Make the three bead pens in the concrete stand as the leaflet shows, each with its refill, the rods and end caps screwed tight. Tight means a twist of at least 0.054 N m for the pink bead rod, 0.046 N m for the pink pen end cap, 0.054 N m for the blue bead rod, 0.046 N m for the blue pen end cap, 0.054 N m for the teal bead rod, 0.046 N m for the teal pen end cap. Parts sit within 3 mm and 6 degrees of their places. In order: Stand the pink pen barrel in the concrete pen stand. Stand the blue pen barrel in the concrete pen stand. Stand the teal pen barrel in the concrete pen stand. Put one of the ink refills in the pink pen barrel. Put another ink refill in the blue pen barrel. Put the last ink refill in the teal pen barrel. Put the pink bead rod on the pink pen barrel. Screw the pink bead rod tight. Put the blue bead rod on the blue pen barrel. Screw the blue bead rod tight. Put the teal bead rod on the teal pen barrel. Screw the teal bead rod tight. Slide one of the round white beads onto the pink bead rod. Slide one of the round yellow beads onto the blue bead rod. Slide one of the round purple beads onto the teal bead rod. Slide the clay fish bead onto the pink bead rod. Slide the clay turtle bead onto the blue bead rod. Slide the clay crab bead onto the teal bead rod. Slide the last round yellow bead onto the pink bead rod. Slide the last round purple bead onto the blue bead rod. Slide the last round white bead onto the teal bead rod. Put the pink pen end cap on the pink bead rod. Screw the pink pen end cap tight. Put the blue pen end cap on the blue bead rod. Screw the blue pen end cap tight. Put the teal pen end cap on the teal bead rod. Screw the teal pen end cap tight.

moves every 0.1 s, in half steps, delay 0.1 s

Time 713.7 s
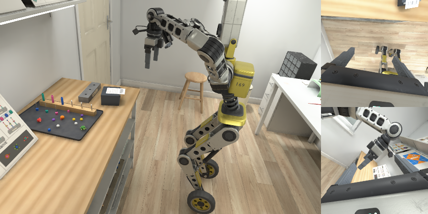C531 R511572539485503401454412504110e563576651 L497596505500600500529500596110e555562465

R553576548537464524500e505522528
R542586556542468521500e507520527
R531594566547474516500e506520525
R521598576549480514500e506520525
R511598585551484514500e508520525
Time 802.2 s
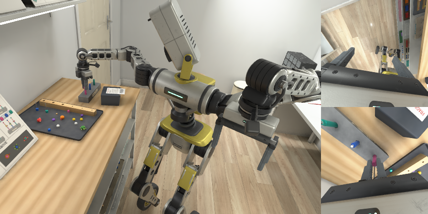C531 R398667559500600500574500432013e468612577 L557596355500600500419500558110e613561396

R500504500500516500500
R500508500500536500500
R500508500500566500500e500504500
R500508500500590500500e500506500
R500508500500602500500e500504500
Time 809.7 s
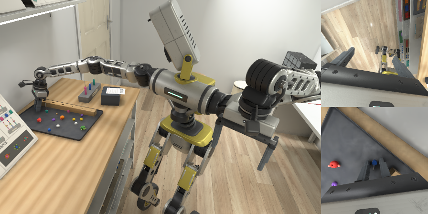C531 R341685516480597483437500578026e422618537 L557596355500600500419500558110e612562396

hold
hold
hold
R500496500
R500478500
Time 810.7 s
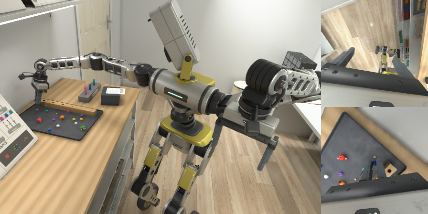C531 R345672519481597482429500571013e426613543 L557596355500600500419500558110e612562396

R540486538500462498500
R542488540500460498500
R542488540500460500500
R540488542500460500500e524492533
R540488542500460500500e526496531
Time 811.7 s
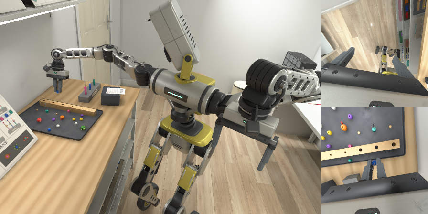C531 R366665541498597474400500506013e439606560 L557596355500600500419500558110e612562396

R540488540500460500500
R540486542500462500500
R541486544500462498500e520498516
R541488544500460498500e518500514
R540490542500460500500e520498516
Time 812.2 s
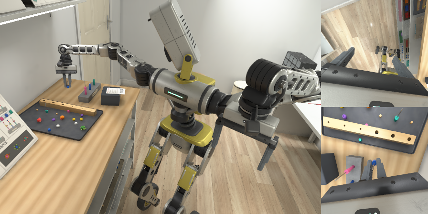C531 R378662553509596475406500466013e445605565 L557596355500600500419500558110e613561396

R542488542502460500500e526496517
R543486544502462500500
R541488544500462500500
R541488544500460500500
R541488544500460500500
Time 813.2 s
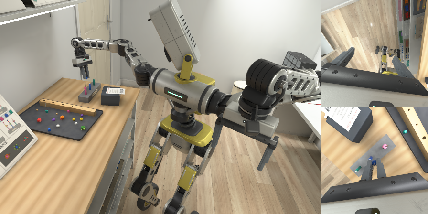C531 R399656575522597486448500415013e458600572 L557596355500600500419500558110e613561396

R511516512e507510505
R503516503500496500500
hold
hold
hold
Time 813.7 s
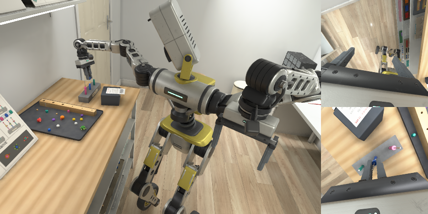C531 R400658576523597488452500412013e459602573 L557596355500600500419500558110e612561396

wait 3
R500510500
R498522500
R498528498
R498526498
R500520498
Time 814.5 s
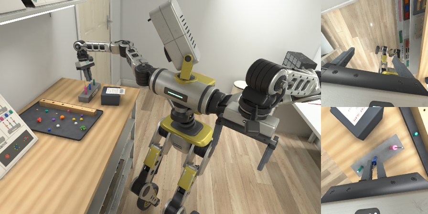C531 R400662576523597488452500412013e459603573 L557596355500600500419500558110e612561396

R500514500
R500510500
R500510500
hold
hold
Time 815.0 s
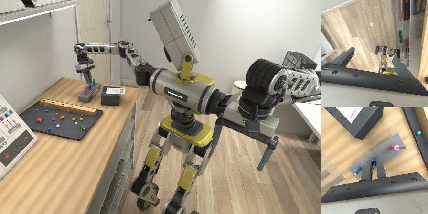C531 R400666576523597488452500412013e458604573 L557596355500600500419500558110e612561396

R498500500
hold
hold
hold
R500500500500500500510
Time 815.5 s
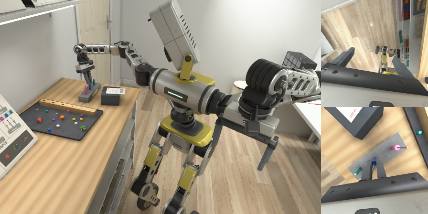C531 R400666576523597488452500412013e458604573 L557596355500600500419500558110e612561396

hold
hold
hold
R500500500501500504500
R500502500507500513500
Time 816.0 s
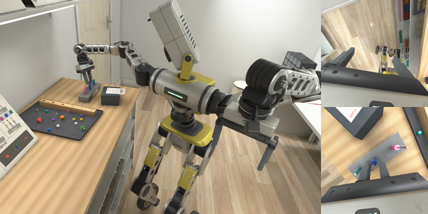C531 R400666576522597488452500412023e459604573 L557596355500600500419500558110e612561396

R500502502514500524500
R500502502515500531500
R500502500515500529500e562498519
R500502500510500518500
hold
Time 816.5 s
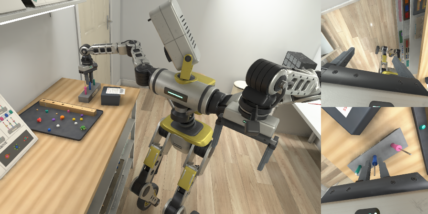C531 R400667577500600500452500412023e471602577 L557596355500600500419500558110e612562396

R500500500
hold
R500500500500498500500
R500500500500484500500
R500502500500464500500
R500500502500436500500
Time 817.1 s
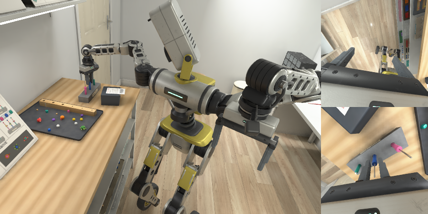C531 R400667577500600501459500409023e471602577 L557596355500600500419500558110e612561396

R500500502500412500500e500510502
R500500500500400500500
R502500500500398498500
R502500500500398498500e498508500
R500500500498398500500
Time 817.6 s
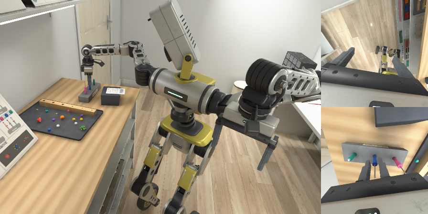C531 R400667577500600500548500412023e472604578 L557596355500600500419500558110e613561396

R498500500498398500500
R500500500500398500500e498506500
R500500498500398500500
R500500500500398500500
R500500500500398500500e498508500
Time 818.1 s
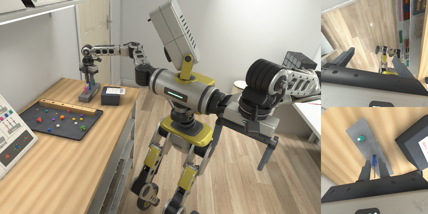C531 R400667577500600500597500478023e472605578 L557596355500600500419500558110e612562396

R500500500500398500500
R500500500500398500500
R500500500500400500500e498506500
R500500500500400500500
R500500500500398500500
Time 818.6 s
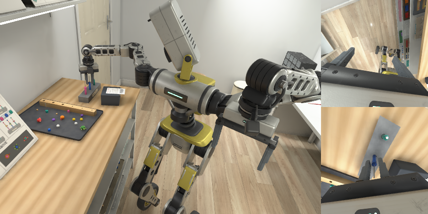C531 R400667577500600500576500565023e472607578 L557596355500600500419500558110e612562396

R502500500500398500500e498504500
R500500500500404500500
R500500500500440500500
R500500500502478500500
hold
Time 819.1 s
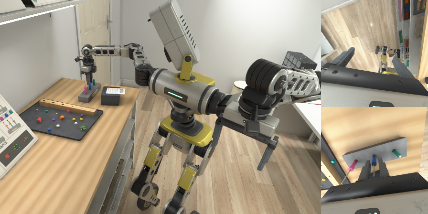C531 R400667577500600500513500599023e472607578 L557596355500600500419500558110e612562396

R500500500500500500500
hold
hold
R500500500500500500487
hold
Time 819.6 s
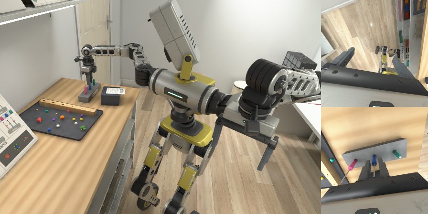C531 R400667577500600500512500599023e472607578 L557596355500600500419500558110e612562396

hold
hold
R500502500500504500500
R500506500500516500497
R500508500500536500506e498508500
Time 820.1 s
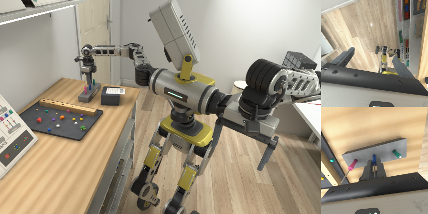C531 R400667577500600500517500599013e472607578 L557596355500600500419500558110e612562396

R500510500500568500500e498508500
R500510500500596500500e500502500
R500510502500608500500e500498500
R500508502500612500500e500498500
R500508502500612500500e500498500
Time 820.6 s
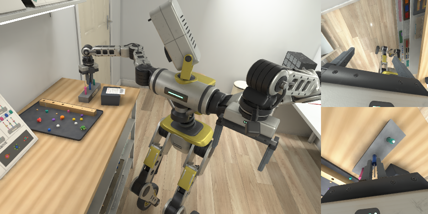C531 R400667577500600500584500555013e472607578 L557596355500600500419500558110e613561396

R500508502500612500500e500498500
R500508502500612500500e496494499
R500508502500614500500e496494499
R500508500500614500500e500498500
R500508500500612500500e500498500
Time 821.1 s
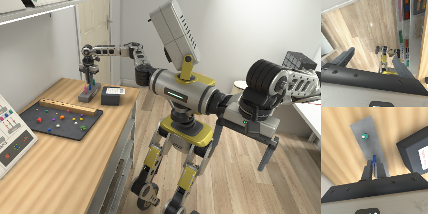C531 R400667577500600500585501448013e472606578 L557596355500600500419500558110e612561396

R500508502500612500500e496494499
R498508502500612500500e496496499
R498508500500612500500e496496499
R500508500500612500500e496494499
R500508500500614500500e502496500
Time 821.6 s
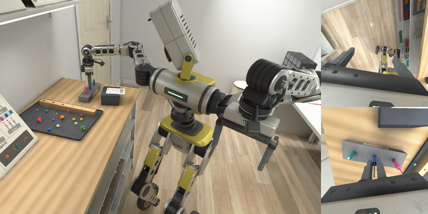C531 R400667577500600500511500401013e472604578 L557596355500600500419500558110e612562396

R500508502500614500500e502494500
R500508502500612500500e498490498
R500508502500612500500e498490498
R498508502500612500500e498492498
R498508500500612500500e498494498
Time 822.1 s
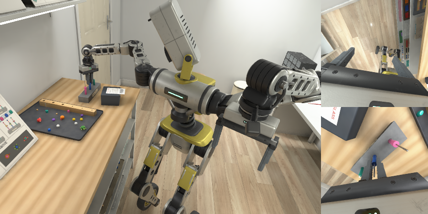C531 R400667577499600500415499447013e472602577 L557596355500600500419500558110e612561396

R500508500500612500500e498492498
R500508500500612500500e498492498
R500508502500614498500e500492498
R500508500500614498500e495490497
R500508500500612498500e495490497
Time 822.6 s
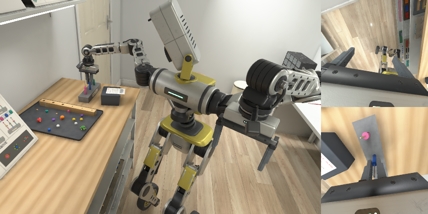C531 R400667577500600500407500536013e471599577 L557596355500600500419500558110e612561396

R500508500500612500500e495488497
R500508500500612500500e497488497
R500508502500606500500e495490497
R500508502500568498500
hold
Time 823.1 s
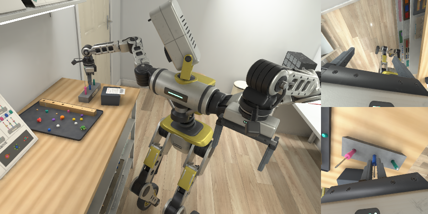C531 R400667577500600500470500596013e470596576 L557596355500600500419500558110e612561396

hold
hold
R500504500502484500510
R500500500502464500500
R500500500500432500500
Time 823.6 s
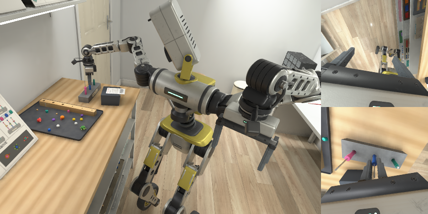C531 R400667577500600500459500591023e470596576 L557596355500600500419500558110e612562396

R500498500500404500500e505516505
R500500500500392500500
R500500500500390500500
R500500500500388500500e500510502
R500500500500388500500
